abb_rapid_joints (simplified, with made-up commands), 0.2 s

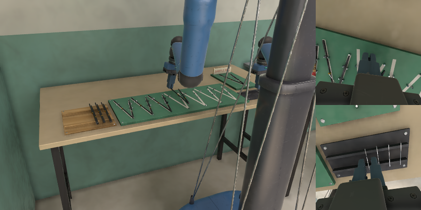R joints 22 -13 123 0 -109 -22, 325 -314 36, 0 -1 -100, 0 -100 1, 13. L joints -17 11 96 -11 -108 15, 490 132 40, 3 17 -98, 3 -98 -17, 3. Torso joints 697. Base. Camera -701 674 547, 84 -33 -43, -37 -93 0
T_ROB_R: MoveAbsJ [21.7,-13.4,123.0,-0.3,-109.5,-21.8], v10, fine, tool0;
T_ROB_R: g_MoveTo 13.0;
T_ROB_L: MoveAbsJ [-17.0,11.2,96.3,-10.6,-108.3,15.3], v10, fine, tool0;
T_ROB_L: g_MoveTo 2.9;
Set_torso [697.1];
Set_base [0.0,0.0,0.0];

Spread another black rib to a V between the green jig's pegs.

T_ROB_R: MoveAbsJ [21.3,-14.0,122.0,-0.3,-107.8,-21.4], v50, fine, tool0;
T_ROB_L: MoveAbsJ [-16.8,10.8,95.1,-10.5,-106.7,15.4], v50, fine, tool0;
T_ROB_L: g_MoveTo 0.0;
Set_base [0.0,0.1,0.0];
